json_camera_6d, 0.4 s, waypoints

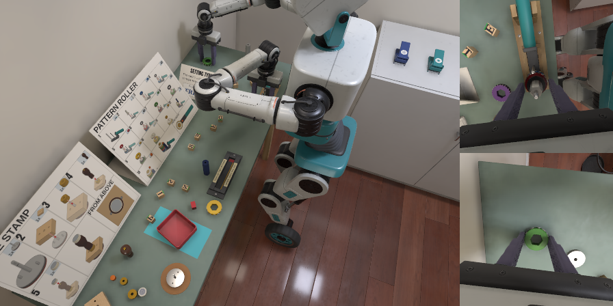R -110 -461 1534, 0 55 83, 90 36 -24, 55. L 136 -221 1314, 0 55 83, 93 31 -21, 58. Base. Camera 1859, 0 -55 -83
{"right": {"position": [-0.110, -0.461, 1.534], "rotation": [0.433, -0.752, 0.498, 0.902, 0.361, -0.238], "gripper": 0.055}, "left": {"position": [0.136, -0.221, 1.314], "rotation": [0.375, -0.772, 0.512, 0.927, 0.314, -0.206], "gripper": 0.058}, "base": [0.000, 0.000, 0.000]}

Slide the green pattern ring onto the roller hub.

{"right": {"position": [-0.107, -0.498, 1.470], "rotation": [0.434, -0.751, 0.498, 0.901, 0.362, -0.238], "gripper": 0.045}, "left": {"position": [0.126, -0.252, 1.247], "rotation": [0.344, -0.780, 0.522, 0.939, 0.287, -0.189], "gripper": 0.071}, "base": [0.000, 0.000, 0.000]}
